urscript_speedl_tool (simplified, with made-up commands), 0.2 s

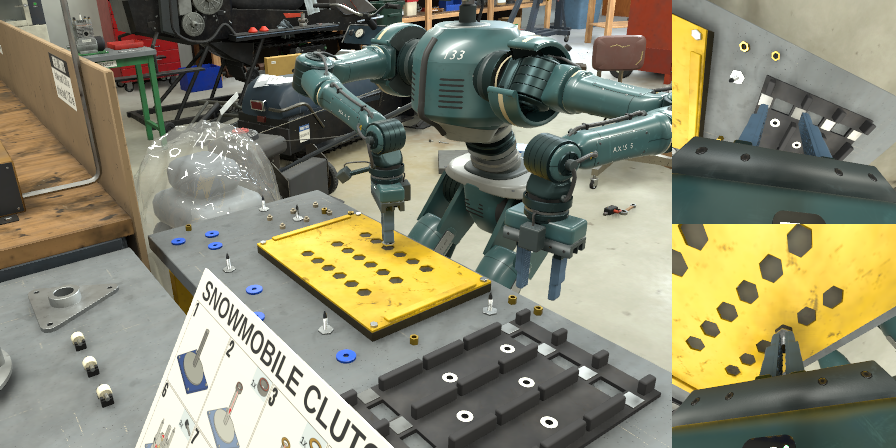R 81 535 1154, 0 100 0, -12 0 99, 6. L 293 490 848, -1 100 0, 68 1 -73, 44. Base. Camera 585, -2 40 92, 100 5 0

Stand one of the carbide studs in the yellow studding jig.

right: speedl(in_tool([-0.001, 0.000, 0.029, 0.00, 0.00, 0.00]), a=5)
right: rq_move(254)
left: speedl(in_tool([0.000, 0.000, 0.000, 0.00, 0.00, 0.00]), a=5)
left: rq_move(153)
set_base([0.000, 0.000, 0.00])
